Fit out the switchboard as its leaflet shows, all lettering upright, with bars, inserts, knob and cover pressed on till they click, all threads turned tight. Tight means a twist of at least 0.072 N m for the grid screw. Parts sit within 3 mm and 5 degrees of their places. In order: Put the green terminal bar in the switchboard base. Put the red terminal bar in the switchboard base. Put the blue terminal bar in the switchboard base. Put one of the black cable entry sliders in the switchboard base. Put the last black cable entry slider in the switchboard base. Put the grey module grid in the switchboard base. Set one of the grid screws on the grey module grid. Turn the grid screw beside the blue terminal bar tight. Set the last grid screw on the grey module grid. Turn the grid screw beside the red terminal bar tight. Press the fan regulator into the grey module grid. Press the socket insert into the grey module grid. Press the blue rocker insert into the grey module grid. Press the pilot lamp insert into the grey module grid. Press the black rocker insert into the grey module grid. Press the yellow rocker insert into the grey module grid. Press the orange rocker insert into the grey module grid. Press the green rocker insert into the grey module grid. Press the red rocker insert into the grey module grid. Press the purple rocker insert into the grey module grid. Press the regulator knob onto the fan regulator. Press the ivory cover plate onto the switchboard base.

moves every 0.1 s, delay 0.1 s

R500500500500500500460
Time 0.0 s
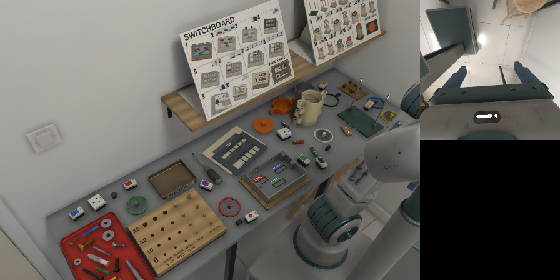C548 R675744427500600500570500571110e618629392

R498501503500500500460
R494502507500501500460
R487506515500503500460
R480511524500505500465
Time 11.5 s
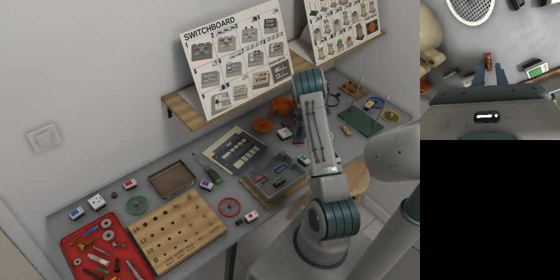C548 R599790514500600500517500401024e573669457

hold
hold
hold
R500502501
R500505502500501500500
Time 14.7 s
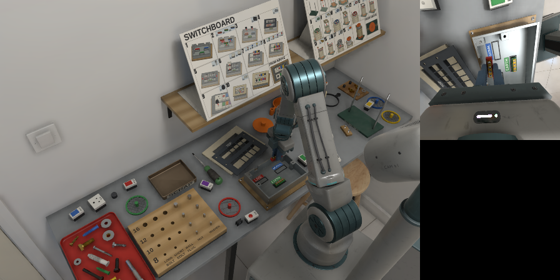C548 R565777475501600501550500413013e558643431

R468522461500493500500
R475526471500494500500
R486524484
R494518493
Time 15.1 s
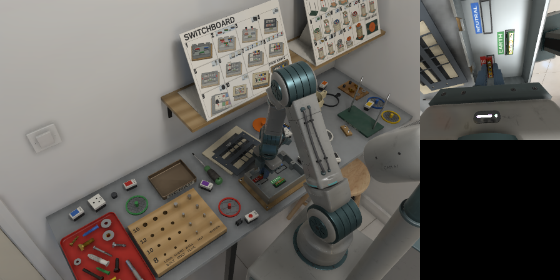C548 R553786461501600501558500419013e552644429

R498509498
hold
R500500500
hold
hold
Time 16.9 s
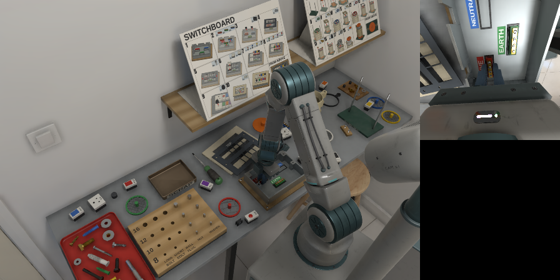C548 R552792460499600500558500419013e553649435

R500500500499500500510
R500500500499500500508
hold
R501500500500500500500
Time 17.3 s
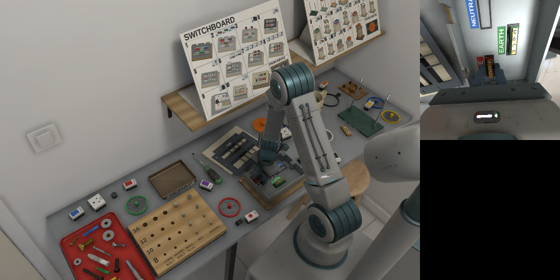C548 R552792460500600499558499419021e553649435

hold
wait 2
R500494500
R500487501
R504477504501497500500
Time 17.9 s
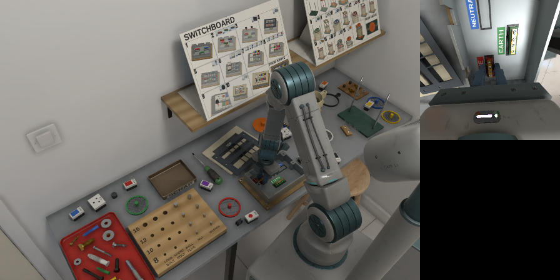C548 R553790460499600499558500419021e553648434

R508472509503493500500
R515472523505486499500
R519476537508480497516
R520483551510476496500
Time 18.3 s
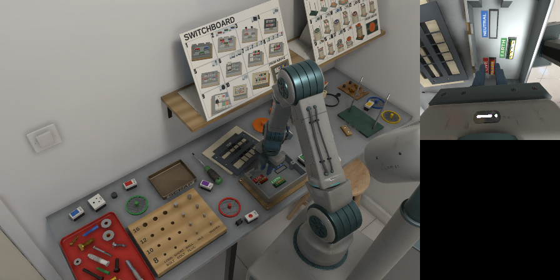C548 R557780466500600504569503428021e556642427

R518487559513474496500
R516491563516475496500
R514493564518477497500
R513496558519481497500
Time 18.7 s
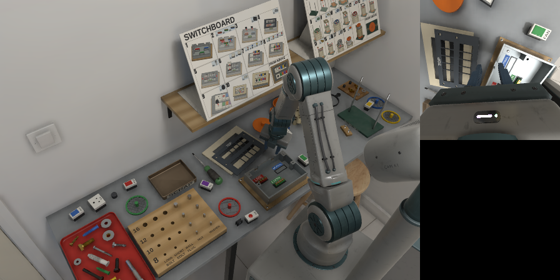C548 R564775489501597523590509457037e562641430

R511500549518486498500
R507503532514491499500
R504506518509495500500
R501504507505498500500
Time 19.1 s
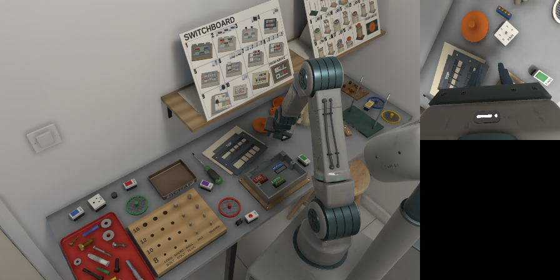C548 R568775506498590543596513476037e572645437

R500502502
hold
hold
hold
hold
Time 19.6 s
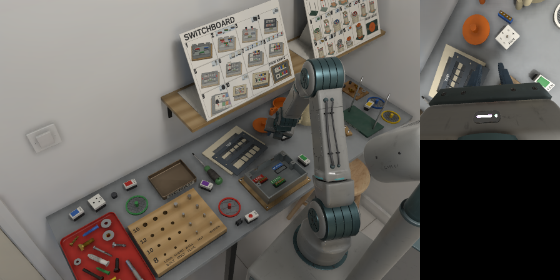C548 R569776507498589545597514478037e573646439

B496500500
B484500500
B469500500
B461500500
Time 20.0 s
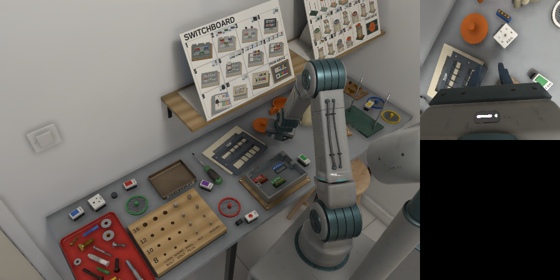C548 R571776505498589545597513478037e575646437

B465500500
B480500500
hold
hold
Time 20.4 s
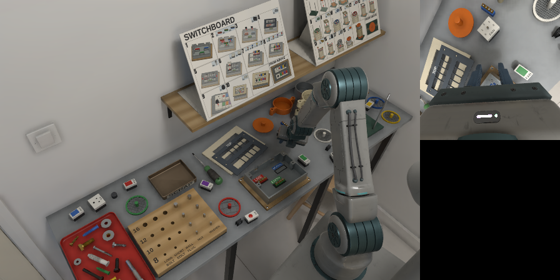C548 R580776496498589545596514478037e584646428

hold
hold
hold
hold
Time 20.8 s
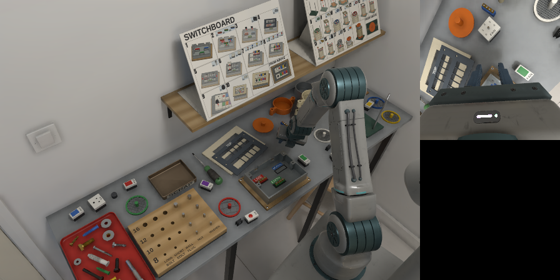C548 R579776497498589545596514478037e584646428

R501500506498499499500
R502499514496499498500
R504501529494497497500
R506504542493496496500
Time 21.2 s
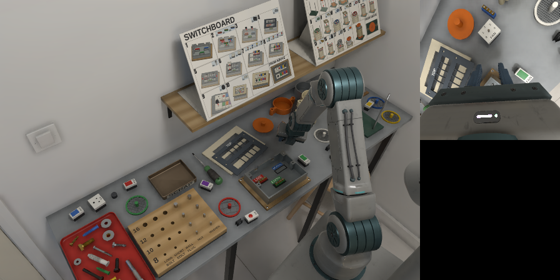C548 R580776501499591542597511478037e583647429

R509507554495494496500
R508508561500493495500
R511509564508492495500
R511511563514492495500
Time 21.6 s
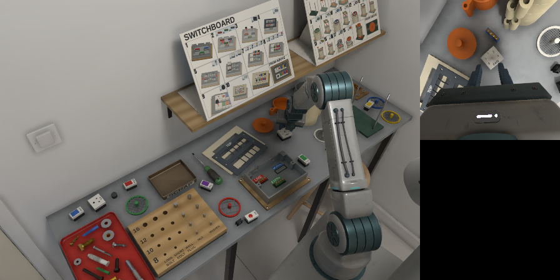C548 R583779523501592538599504486037e583658439

R512516552517493496500
R510519538516494497500
R506520520512496498500
R503516509
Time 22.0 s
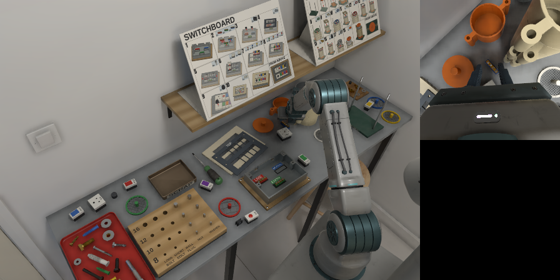C548 R588785542502583556600500497037e586671448

R500510502
hold
hold
hold
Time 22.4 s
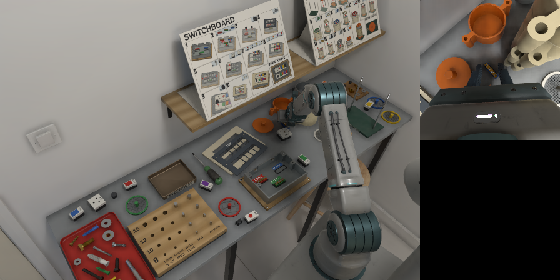C548 R588789543502581558600500497037e586675450

hold
R501502500
R501505500501500500500
R501510501
R501513501
R501512500500499500500
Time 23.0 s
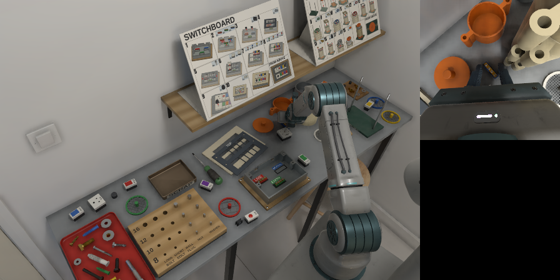C548 R589791543502581559600500497037e586677451

R500509499
R500504500
hold
hold
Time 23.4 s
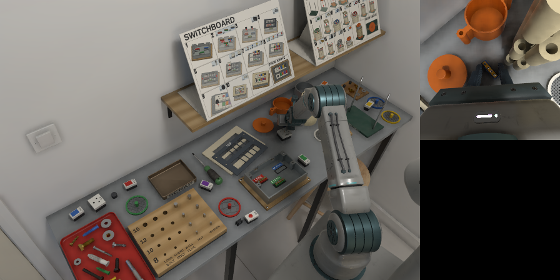C548 R589795543501581559600500498037e587679452

R500500500500500500463
hold
hold
R500500499
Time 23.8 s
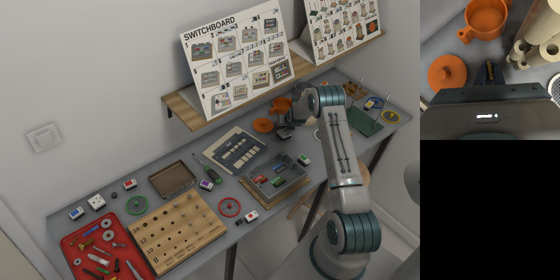C548 R589795543501581559600500498013e587679452

hold
hold
hold
R500494500
R500486500
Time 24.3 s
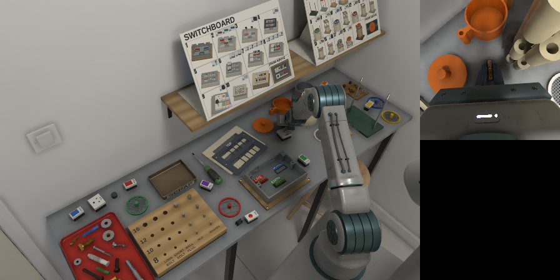C548 R589795543501581559600500498013e587679452

R499472498499502500500
R497464493497504500500
R494465484494508501500
R492474472492513501500
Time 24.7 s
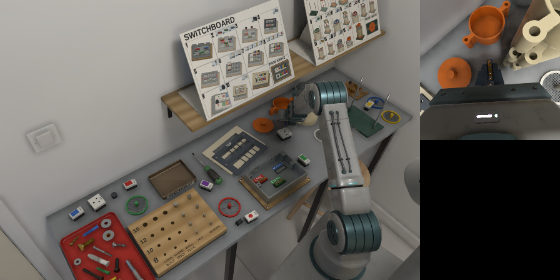C548 R588785542503582558600500496013e585672449

R489485458492518501500
R487491445493522500500
R489494438495524498500
R490494436497525497500
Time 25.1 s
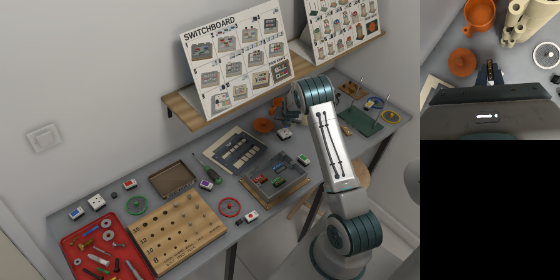C548 R584778526513587548596501473013e569662439

R491495436499524497500
R491494436502524497500
R491495437504523496500
R491497439505523495500
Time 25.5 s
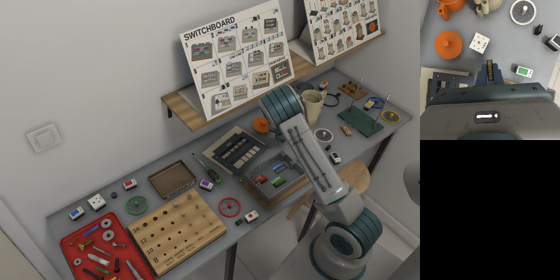C548 R580775501529587540582498443013e543659421

R492504449506520496500
R493513460505516496500
R496526474504511497500
R497534485502508498500
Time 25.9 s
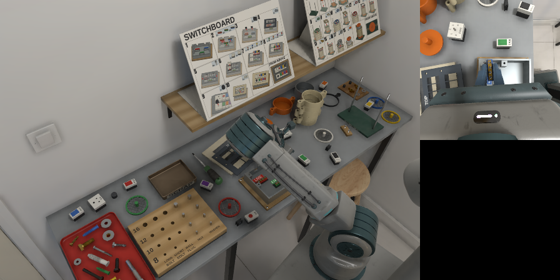C548 R576776480544582536564500423013e522667402

R499531493
R499521498
R500510499
hold
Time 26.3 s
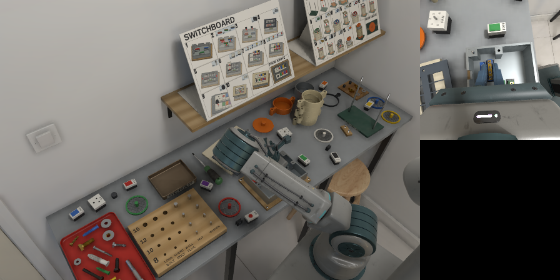C548 R575787476548581534558500419013e516678402

hold
hold
hold
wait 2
R499502500501500500500
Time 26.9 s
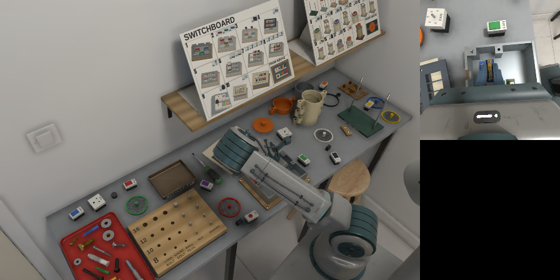C548 R575788476548581534559500419013e516678402

R499505500502500499500
R500507500
R500507500
R500508500
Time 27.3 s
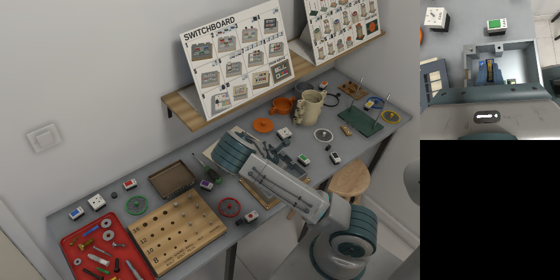C548 R575790476549580536558501419013e515680402

R500510500
hold
hold
R500506500
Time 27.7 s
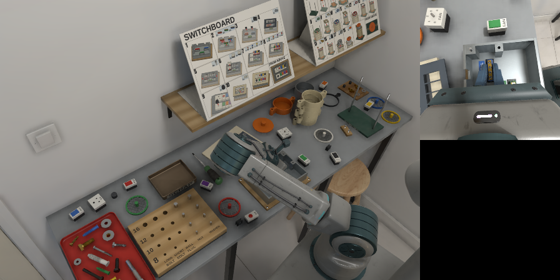C548 R575790476549579537558501419013e514681402

R500503500
R500501500
R500501500499500500510
R500500500499500500508
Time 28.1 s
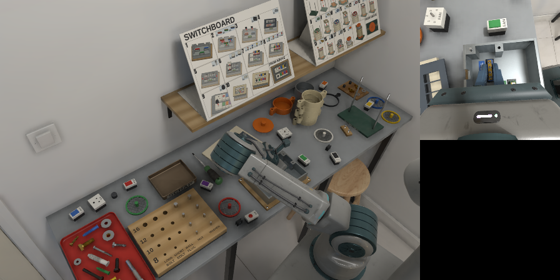C548 R575790476549579536558501419013e514681402

hold
hold
hold
hold
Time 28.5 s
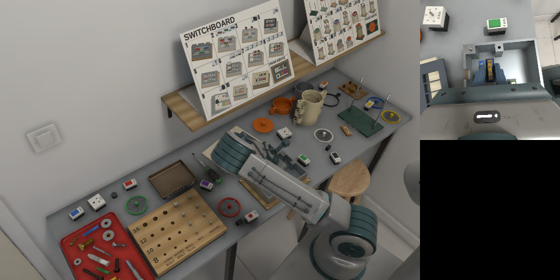C548 R575790476549580535558500419021e514681402

R500494500
R500487500
R503477501499500501500
R509471503498500502500
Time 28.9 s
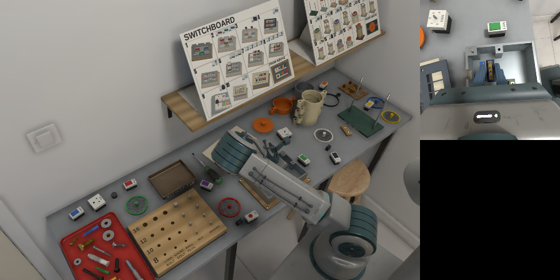C548 R575787476549580535559500419021e515679401

R520473509496499505500
R531481514493499507500
R542490520491499509500
R548497524489498511500
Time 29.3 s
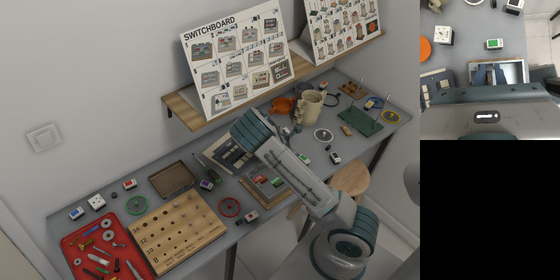C548 R584777480542585530559499419021e526665407

R550501527489497513500
R551503529490497514500
R551505529490498514500
R550506529490498514500
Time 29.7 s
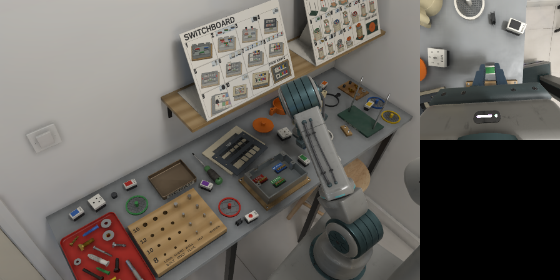C548 R604778490526595518562498422021e558655428

R549507529490497514500
R547509528490497514500
R539514523492498512500
R529518517494499509500
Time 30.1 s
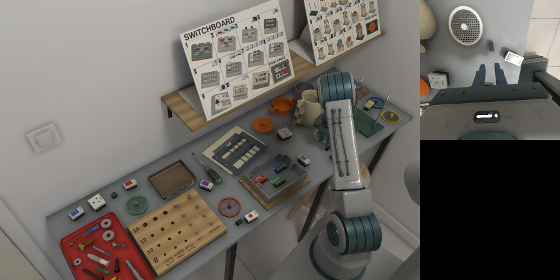C548 R624782502507600504566499425021e587661442

R516518509497499505500
R508515504
R502509501500500501500
hold
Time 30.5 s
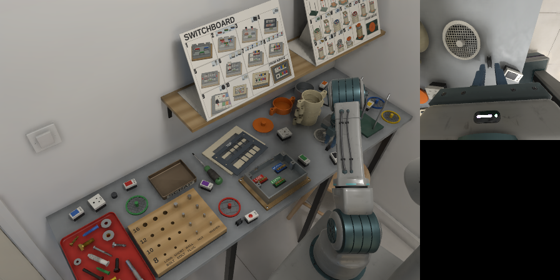C548 R630788505500600500567500425021e598670448

hold
R500500500
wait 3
R500502500500499500500
R500505501500498500500
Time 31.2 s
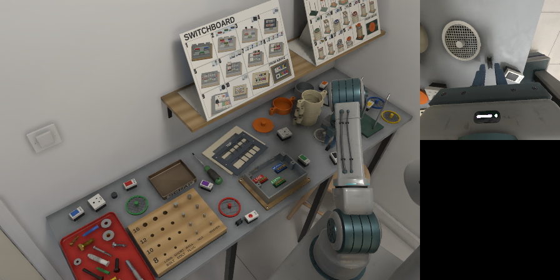C548 R630789505500600500566500425021e598671448

R501510501
R501512501500499500500
R500511500
R500507500
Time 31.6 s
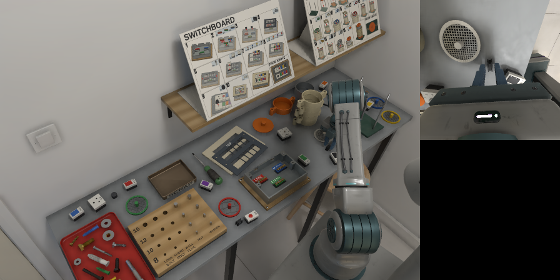C548 R630792505500600500568500426021e599673449

R500504500
hold
hold
R499500500500500500479
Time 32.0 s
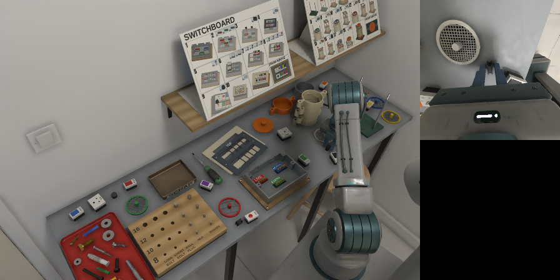C548 R630794505500600500568500427021e599674450

hold
hold
hold
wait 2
R500493500
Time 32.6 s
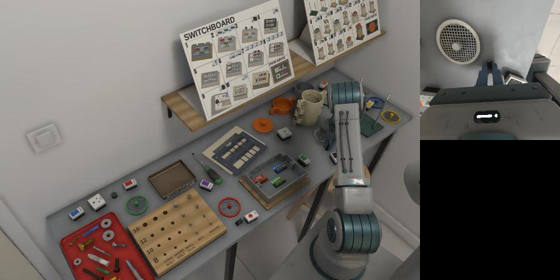C548 R630794506500600500568500427010e599674450

R499485499
R492472496
R481464492
R466463486500502499500
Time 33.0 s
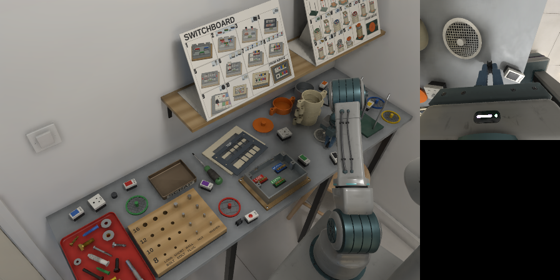C548 R628787505499600500568501427010e598670448

R453468482500503499500
R443477480500503499500
R440484479500503500500
R438491478499503500500
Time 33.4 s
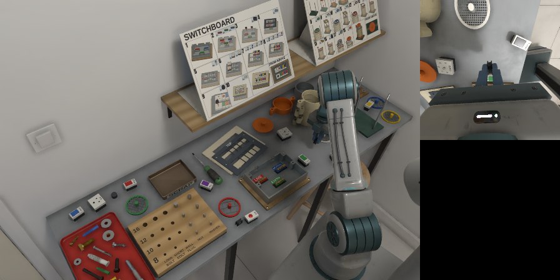C548 R609775498501600501565500424010e586657439

R437495479499503500500
R437500479499503500500
R438503480500504500500
R444507481
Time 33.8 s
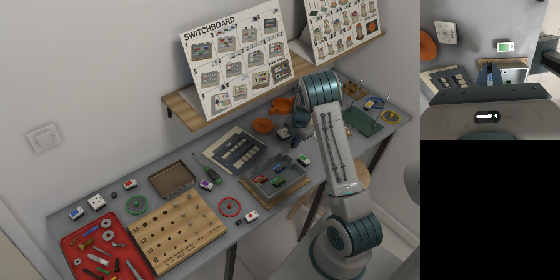C548 R584774490501600501562500421010e571652431

R451509484500503500500
R466511489
R480511494
R493507497500500501500
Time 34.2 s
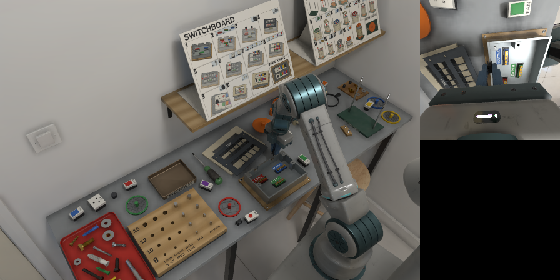C548 R566777485501600501559500419010e560652426

R498502499
hold
hold
hold
hold
